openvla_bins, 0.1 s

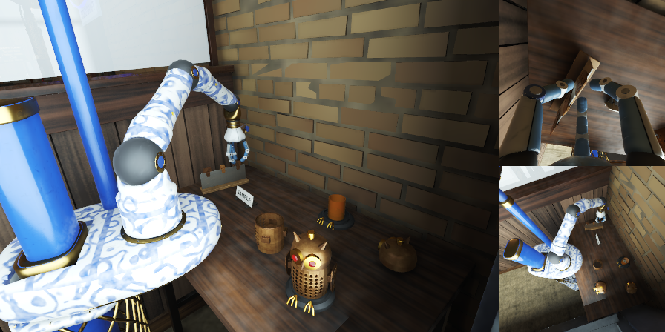R -55 -31 1246, 7 92 40, 41 34 -85, 29, tips 0 -23 147, 19 11 147, -19 11 147. Base. Camera 561, -7 -92 -38

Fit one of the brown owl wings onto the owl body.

128 128 128 128 128 128 34 128 129 128 127 128 128 129 127 128 128 128 128
